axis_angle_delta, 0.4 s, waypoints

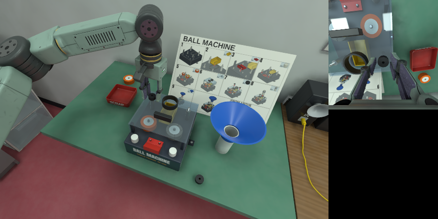R 570 -411 144, 0 0 -100, 51 86 0, 36. Base. Camera 131 -409 556, 66 -7 -75, -8 -100 3

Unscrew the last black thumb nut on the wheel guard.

position: 0.0 0.0 0.0; rotation: 0.00 0.00 -1.00 18.2; gripper: 2.3
base: 0.0 0.0 0.0
